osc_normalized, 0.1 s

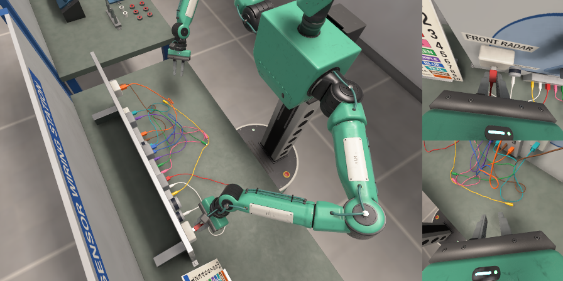R 399 -411 179, 36 45 -82, 78 -62 0, 27. L 673 333 216, 58 0 -81, 0 -100 0, 16. Base. Camera 754 497 1216, -26 -40 -88, -87 49 3

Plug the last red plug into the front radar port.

[0.000, 0.000, 0.000, 0.000, 0.000, 0.000, 0.52, 0.007, -0.003, -0.001, 0.000, 0.000, 0.000, 1.00, 0.000, 0.000, 0.000]
